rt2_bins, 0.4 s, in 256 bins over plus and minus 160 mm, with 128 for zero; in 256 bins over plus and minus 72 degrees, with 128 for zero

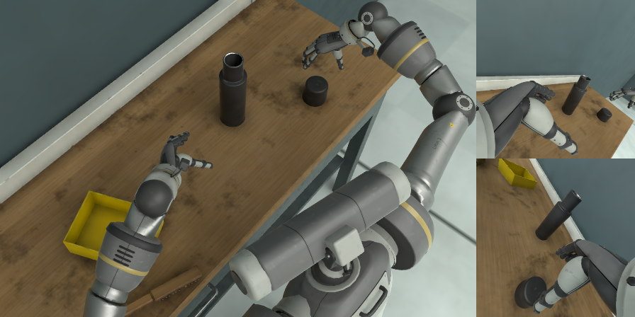R 573 -529 175, -1 1 -100, 79 62 0, 81, tips 13 -10 103, 18 89 104, 3 90 105, -11 90 102, -24 88 86. L 598 -53 272, -22 -82 -53, -97 23 4, 81, tips 13 10 103, 18 -89 104, 3 -89 105, -11 -90 102, -24 -88 86. Camera 120 377 1288, 33 -40 -85, -75 -66 2

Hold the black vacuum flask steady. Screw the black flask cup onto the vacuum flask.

0 139 116 79 128 128 134 0 128 128 128 128 128 128 128 128 128 128 128 128 128 128 128 151 108 114 102 131 123 0 128 128 128 128 128 128 128 128 128 128 128 128 128 128 128
